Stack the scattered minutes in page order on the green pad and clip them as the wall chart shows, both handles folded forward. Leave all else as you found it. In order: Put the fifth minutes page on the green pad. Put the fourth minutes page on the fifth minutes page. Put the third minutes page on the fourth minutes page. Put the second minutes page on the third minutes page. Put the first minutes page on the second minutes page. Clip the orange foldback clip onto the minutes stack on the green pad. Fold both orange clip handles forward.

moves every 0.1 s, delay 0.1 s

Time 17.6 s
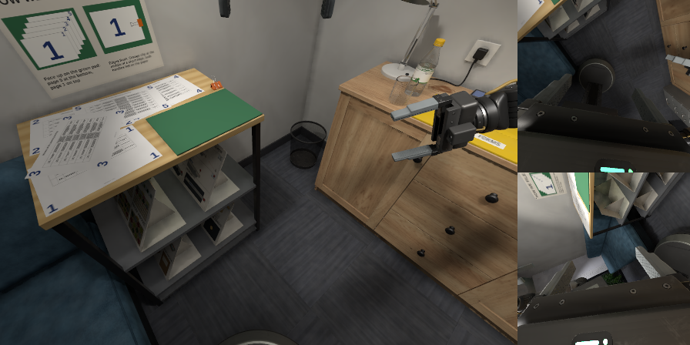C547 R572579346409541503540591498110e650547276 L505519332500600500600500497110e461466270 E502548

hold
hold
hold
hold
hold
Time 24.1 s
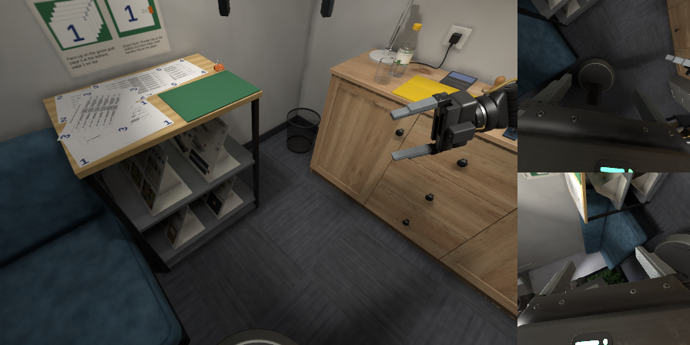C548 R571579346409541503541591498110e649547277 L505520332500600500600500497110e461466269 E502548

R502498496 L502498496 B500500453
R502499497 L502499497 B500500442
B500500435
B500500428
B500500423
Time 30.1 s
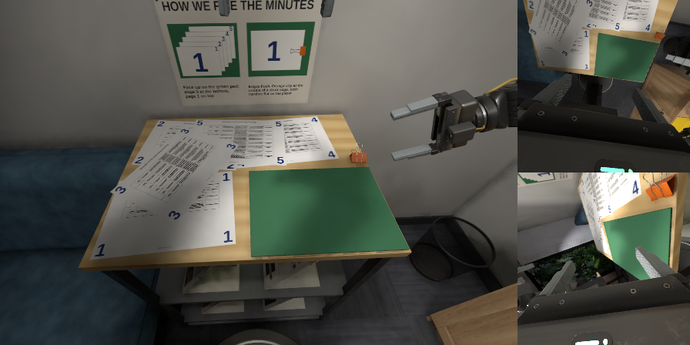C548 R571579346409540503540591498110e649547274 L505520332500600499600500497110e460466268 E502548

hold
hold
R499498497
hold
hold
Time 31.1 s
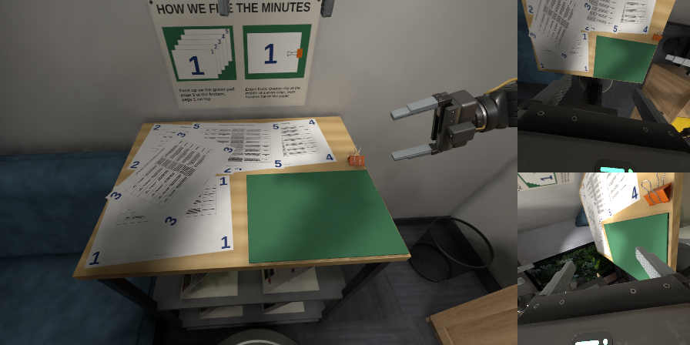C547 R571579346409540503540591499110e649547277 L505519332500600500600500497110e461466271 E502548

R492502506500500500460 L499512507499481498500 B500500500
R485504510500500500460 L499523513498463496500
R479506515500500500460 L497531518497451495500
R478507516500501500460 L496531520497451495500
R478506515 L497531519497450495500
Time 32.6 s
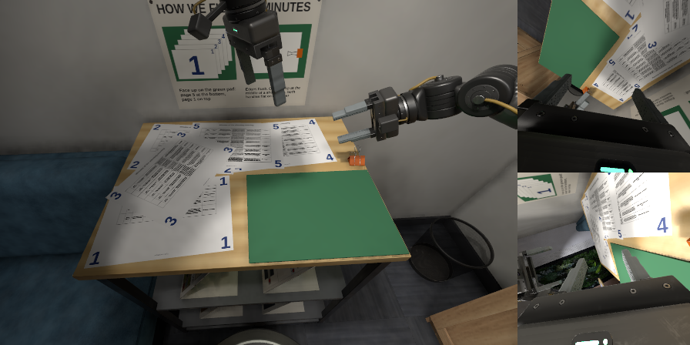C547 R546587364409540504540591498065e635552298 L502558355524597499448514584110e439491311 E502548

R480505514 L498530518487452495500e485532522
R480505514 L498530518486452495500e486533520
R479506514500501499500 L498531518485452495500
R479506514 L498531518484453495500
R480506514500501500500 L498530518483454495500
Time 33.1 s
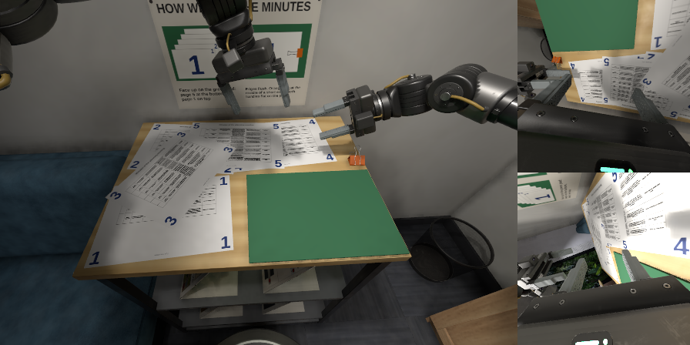C547 R536589371409541505541591497065e627554306 L501573364533594498407533515110e432507321 E502548

R480506514 L498530518482454495500
R480507513 L498530518482454496500
R480508513 L498531518481455496500
R481509513501501500500 L498532518480455496500
R483509512 L498532518479456495500
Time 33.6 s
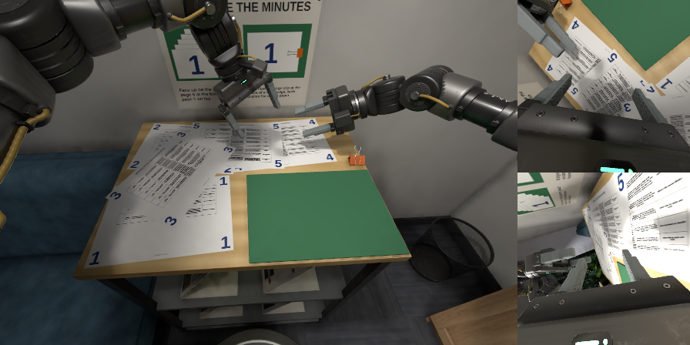C547 R526593378409541505540591497065e617556312 L500588373541591498429531436110e429525329 E502548

R485510510 L498533518478456495500
R488513507 L498534517478456495500
R491515505 L499536516479459496500
R494516503 L499538511486472497500
R496516502 L500537506494487499500
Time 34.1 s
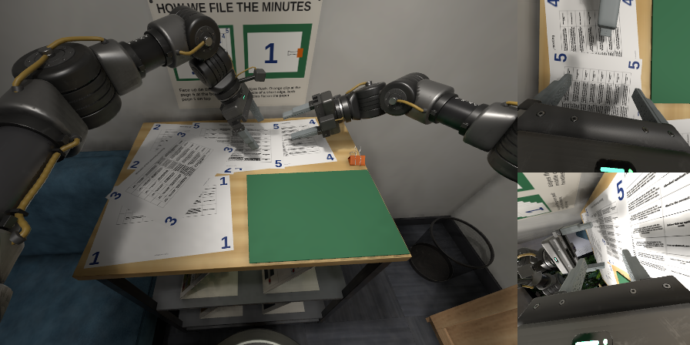C547 R520599382409540506540591498065e610559317 L500605382549587498493502400110e430543332 E502548

R497518500 L500527502
R497517499 L500515500
R499511499 L500507500
L500506499
hold
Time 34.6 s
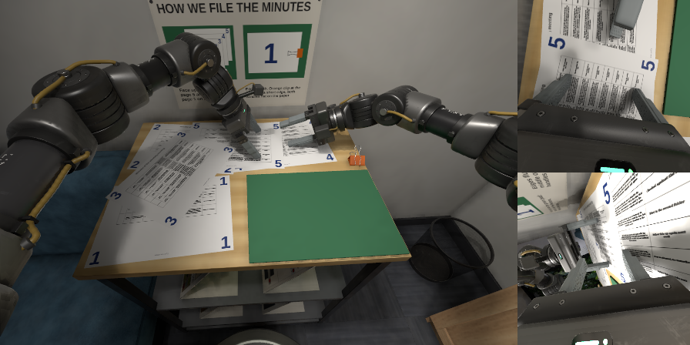C547 R518606382409540506540591498064e608563318 L500615383550587500499500400110e430551333 E502548

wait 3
L500505499
R500500501 L500504499500500500490
L500503499500500500490
L500503499500500500490
L500503500500500501496
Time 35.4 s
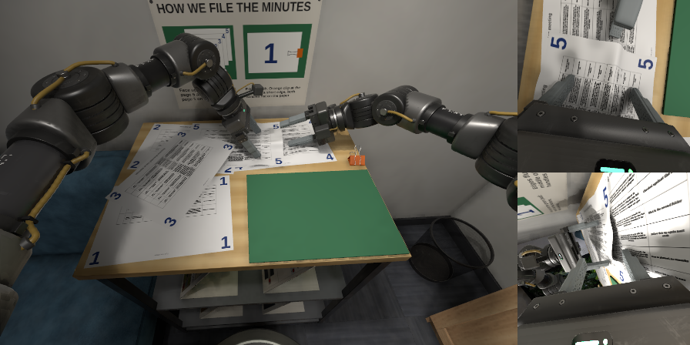C547 R518606382409540506540591498064e608563318 L500614383551586500499500400100e429551333 E502548

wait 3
L500503500500501500500
hold
hold
R496500511
R492500520
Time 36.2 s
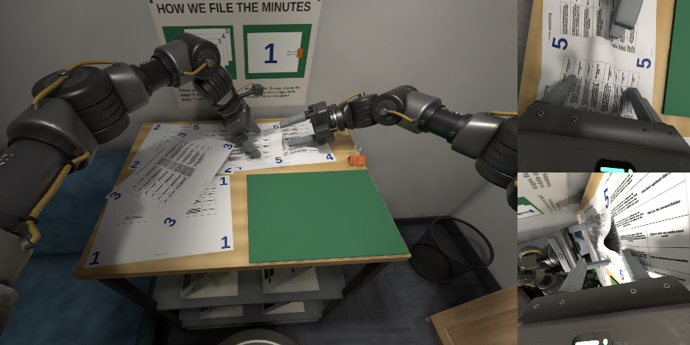C547 R518606383409540506540591498064e608563318 L500615383550586500499500400097e430551333 E502548

R486500518
R484501509
R484501502
R486501501
R489501501 L500498500
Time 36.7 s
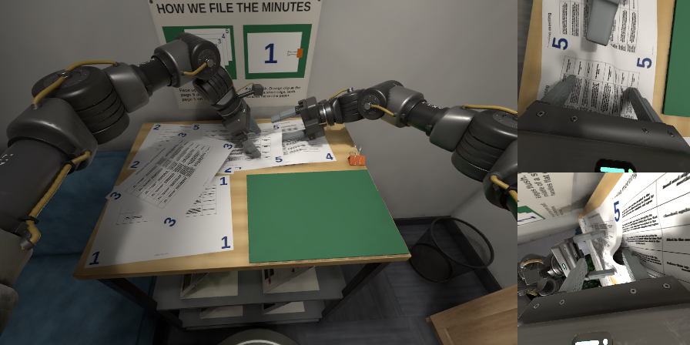C547 R512606388409540506540591498064e599563322 L500615383550586500499500400097e430551333 E502548

R492501501500500500460 L497491499500500500506
R496500501500500500460 L486480493
R499500500500500500460 L471473487500499500490e460486495
R500500500500501500460 L459475482500497500460e444484491
R499500499500500500460 L455482481500493500460e440488486
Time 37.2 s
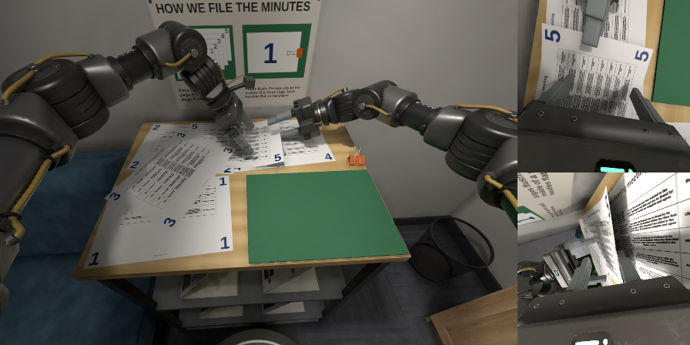C547 R509606388409540506540591498040e596563322 L492607379550587500500500400094e422548331 E502548

R500500500500500500467 L453491479500489500460
R500500500 L451497479499486500460
L449500479499484500460
L449501479499484500472
L450501479500484500500
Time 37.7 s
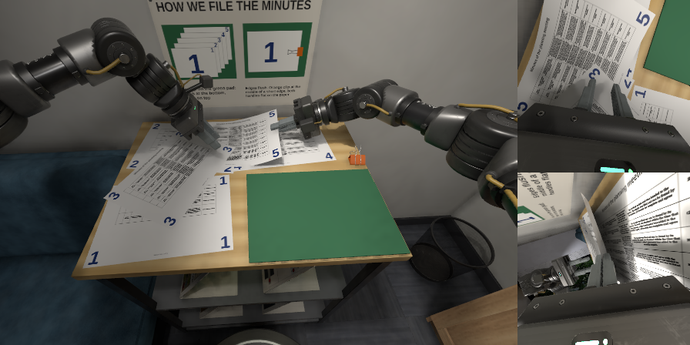C547 R509605388409541506540591497002e597563322 L469603369549587511522500402022e393547322 E502548

L450501479500484500500
L451502479500485500500
L450502479499485500500
L450505479499485500500e461502462
L451508479500485500500e462502460
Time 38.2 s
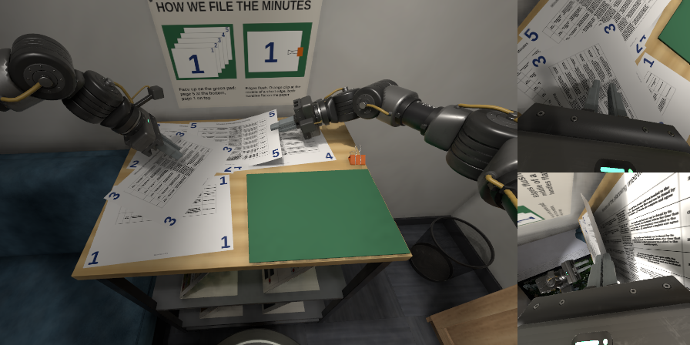C547 R509605388409540506540591498002e597563322 L445604359544587523547500412016e370551306 E502548

L456518481500490500500
L464525484
L478523490
L491516496
L500508499
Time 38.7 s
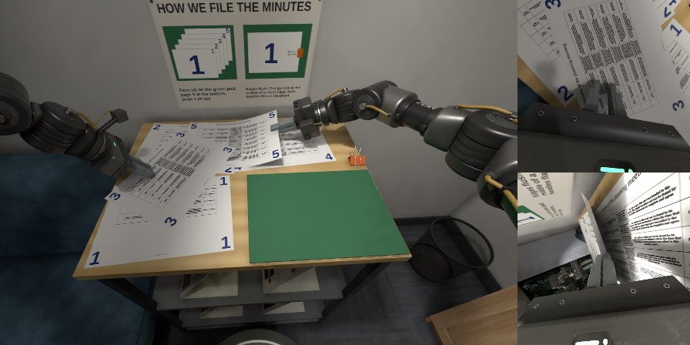C547 R509606388409541506540591498002e597563322 L428613352541586528557500418016e356555290 E502548

L501504500
hold
R500500500 L500503500
hold
hold
R511481500500500493500 L500503499500508500500
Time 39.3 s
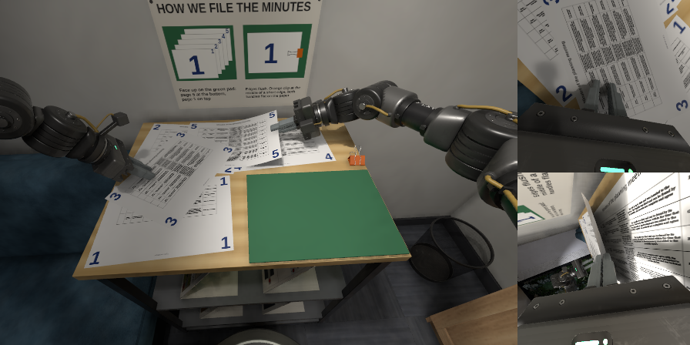C547 R509606388409540506540591498002e597563322 L427615352542586529557500418016e356556289 E502548

R522462500500500487500 L500503499500515500500
R528447500501499483500 L499503498499520500500
R525449498501499483500 L499503498499520501500
R519447499501499486500e495439495 L498503498499520501500
R512444497500499489500 L498503498500521501500
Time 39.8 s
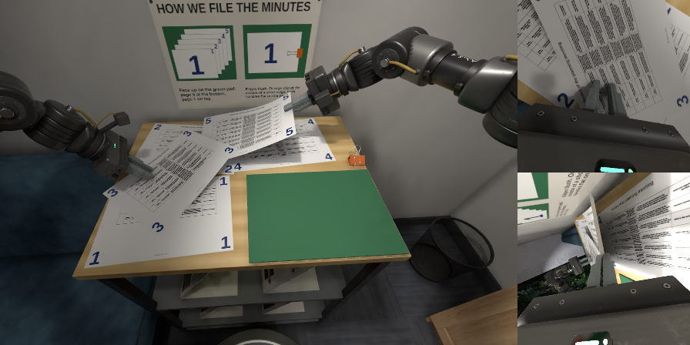C547 R519587388419559506559581499002e600544321 L427615352547586517534500406016e357556291 E502548

R502443496 L499503498500521500500
R494442495500499498500 L499503498500520500500
R489442494 L498503498499520500500e511490513
R489442492500499500500 L498503498499520501500e511484516
R488449486 L498503499500520501500
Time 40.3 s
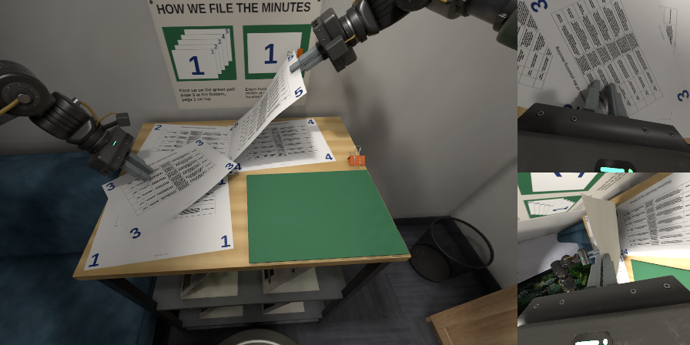C547 R519558386423564505564577500002e596522318 L427615351551586500500500400016e360553296 E502548

R487457479500499500500 L498503499500520501500e514484517
R487470469500498500500 L498503498500521501500e517479517
R488480460 L498503498500520501500
R488491451499498500500 L498502499500513501500
R486495444
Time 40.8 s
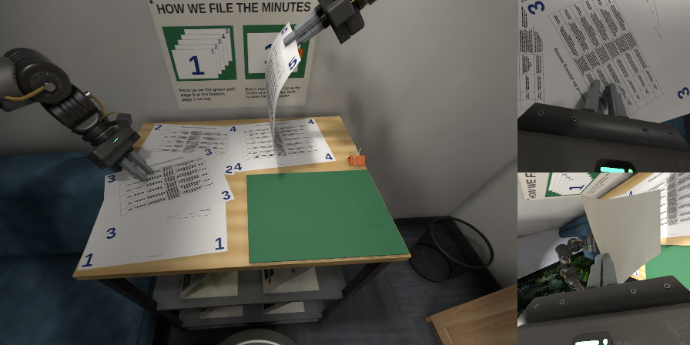C547 R513542371423564504564577501002e598512313 L426615350548586484468501405016e367545304 E502548

R485500440500498500500e529505488 L498495500e502489501
R485500439500498500500 L499486499500500501540e501481498
R486501439500497500500 L503470493500500500540e498473493
R488501440 L507461484500500500540e494471487
R493502445499498500500 L510464474500495501540
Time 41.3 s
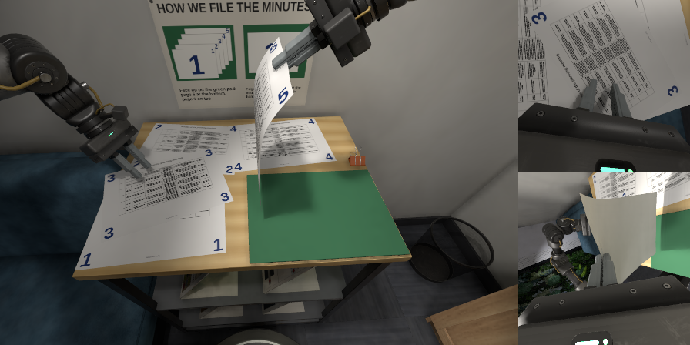C547 R506541343423564502564577503002e611514307 L426607348547586483466500406033e369538304 E502548

R500505451499498500500 L513474466500490502540
R518511469 L515485459500486503540
R536516486 L517491456500484503540
R552520498 L519495453500483504527
R558522502 L522497456500483503500
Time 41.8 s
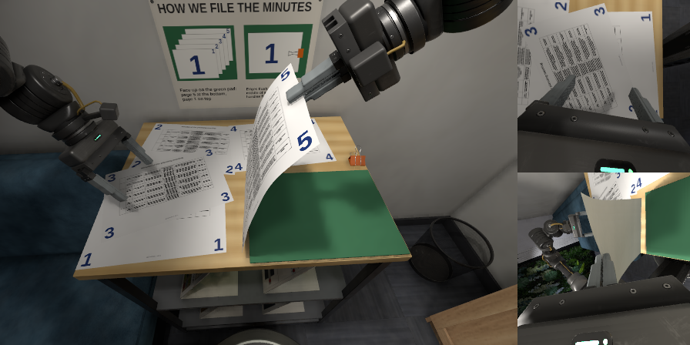C547 R514546326423564501564577504002e622518302 L433598330546589493485499401105e360534292 E502548

R557524503e538520469 L534500471500488502500
R554527503e534519468 L547503488500493501500
R552531504 L558505500
R551535505 L561506503499498500500
R548538504500500500500 L561506502500498500500
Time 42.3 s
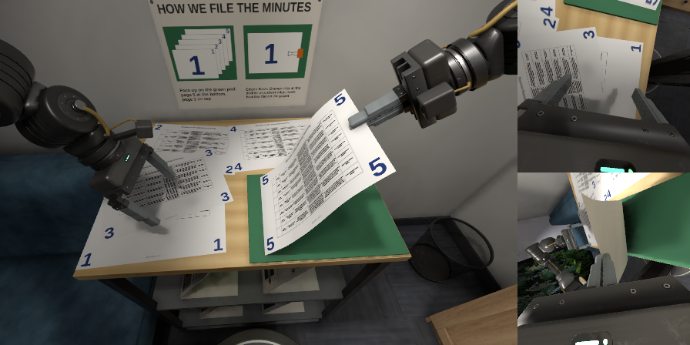C547 R540559328423564501564577504002e640529287 L453599321543590500500500400110e364533297 E502548

R544541502500500502500 L559506501500498500500
R541543501500500503500 L558505501500498500500e555493539
R540544502500500505500 L559505502500498500500
R537545502499500507500 L560505502501498500500
R532546502499500509500 L559506501501498500500
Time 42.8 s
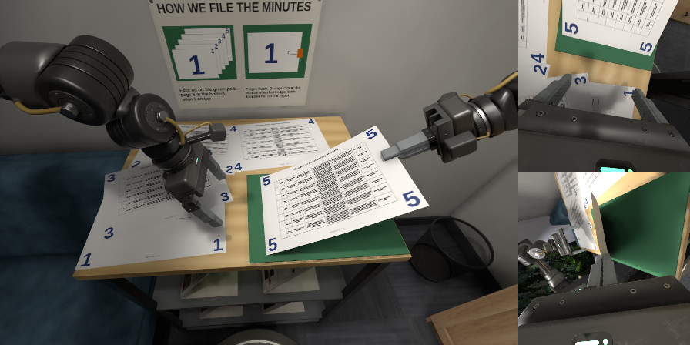C547 R561579329419559500559580504002e651542274 L482601322542591501504499400110e389530318 E502548

R527546501499500512500 L554506501
R522545501500500515500e507522486 L549507502500498500500
R517541501499501517500 L543509502
R513536501499501518500 L537509502
R509532501499501519500 L522506501
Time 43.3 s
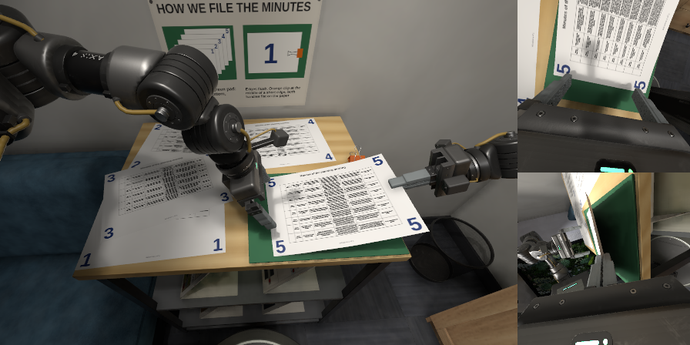C547 R573601330408539499539592502002e654554266 L507605322542591502507500400110e417531328 E502548

R506529500499500518500
R502519500500500512500 L500500500
R500508500500500506500
R499500500
hold
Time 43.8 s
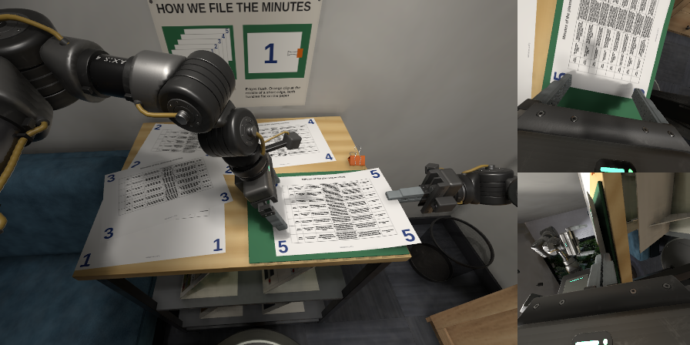C547 R575610330402519499519598501002e653564266 L511606323542591503507500400110e423532330 E502548

hold
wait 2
R500500499 L504506501e505502501
R501500498 L508512501e507506503
R501500498 L510517500e510511504
R501500498500501500500 L509516500e511511503
